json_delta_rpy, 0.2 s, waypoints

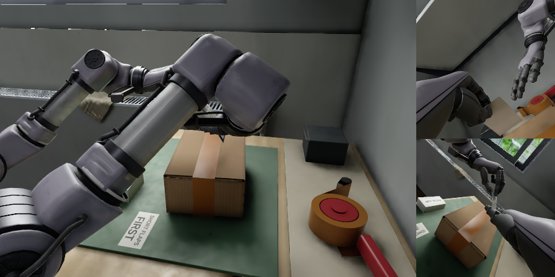R 696 -133 900, 7 12 -99, 51 85 14, 29, tips 56 104 75, 30 143 97, 5 153 102, -20 145 97, -44 122 85. L 746 37 967, 58 -49 -65, -49 44 -76, 0, tips 15 -39 123, 21 -50 125, 5 -50 125, -12 -43 56, -28 -40 51. Base. Camera 396 -507 1182, 51 74 -44, 82 -57 0

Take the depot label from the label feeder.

{"right": {"position": {"x": 0.4, "y": 0.1, "z": 0.5}, "thumb": {"thumb_x": 0.5, "thumb_y": 0.2, "thumb_z": 0.3}, "index": {"index_x": -0.3, "index_y": 0.0, "index_z": 0.0}, "middle": {"middle_x": 0.0, "middle_y": 0.0, "middle_z": -0.1}, "ring": {"ring_x": 0.0, "ring_y": -0.8, "ring_z": 0.7}, "little": {"little_x": 0.2, "little_y": -0.4, "little_z": 0.0}}, "left": {"position": {"x": 0.4, "y": 0.3, "z": 0.3}, "thumb": {"thumb_x": 1.1, "thumb_y": -5.7, "thumb_z": -1.8}, "index": {"index_x": 0.0, "index_y": 4.5, "index_z": -1.7}, "middle": {"middle_x": 0.0, "middle_y": 2.8, "middle_z": -1.3}, "ring": {"ring_x": 0.1, "ring_y": -0.1, "ring_z": 0.0}, "little": {"little_x": 0.2, "little_y": -0.1, "little_z": -0.1}}, "base": {"forward": -0.1, "left": -0.2, "turn_left": 0.0}}
